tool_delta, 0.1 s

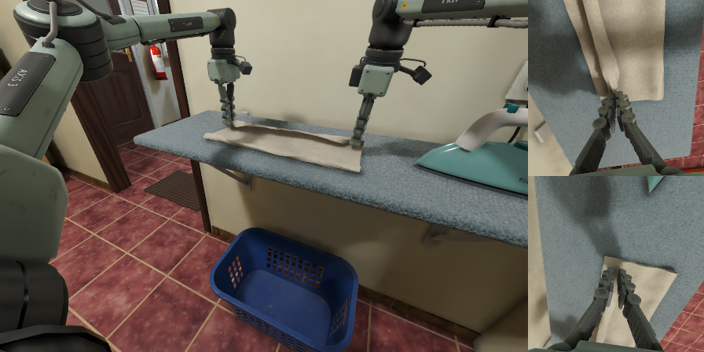R 226 187 481, 0 99 14, -44 12 -89, 6. L -108 190 643, 0 100 0, -44 0 -90, 2. Camera 1090, 0 53 85, 100 0 0

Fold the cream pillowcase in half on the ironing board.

R500500499500500500501 L500500500500500500502
